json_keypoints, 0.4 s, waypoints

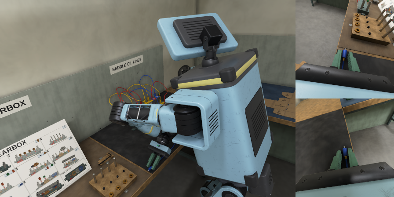R 250 -280 15, 0 -82 -57, -100 1 -1, 21. L 255 227 15, 0 82 -57, 100 0 -1, 21. Base. Camera -240 768 760, 59 -67 -44, -77 -63 -8
{"right": {"points": [250.2, -181.5, 83.6, 270.4, -280.4, 15.4, 229.0, -279.9, 15.0]}, "left": {"points": [255.3, 128.3, 83.7, 275.3, 226.8, 15.0, 234.3, 226.9, 15.4]}, "base": [0.0, 0.0, 0.000]}

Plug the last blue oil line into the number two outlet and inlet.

{"right": {"points": [250.2, -182.2, 83.6, 260.4, -280.3, 14.4, 238.9, -280.1, 14.2]}, "left": {"points": [255.3, 128.5, 82.9, 264.8, 226.8, 14.1, 244.7, 226.9, 14.3]}, "base": [0.0, -0.1, 0.000]}
